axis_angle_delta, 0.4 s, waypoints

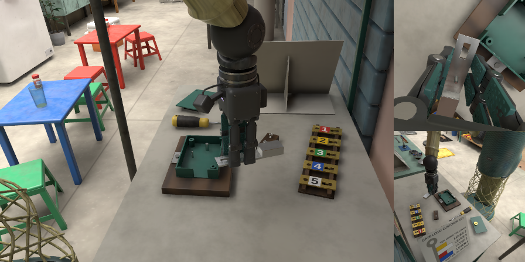R 742 -161 894, -1 0 -100, -13 99 0, 28. Camera 638 -699 1276, 4 85 -52, 99 -10 -8

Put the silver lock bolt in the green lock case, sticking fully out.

position: -2.0 3.3 0.1; rotation: 0.00 0.00 -1.00 40.3; gripper: 1.9
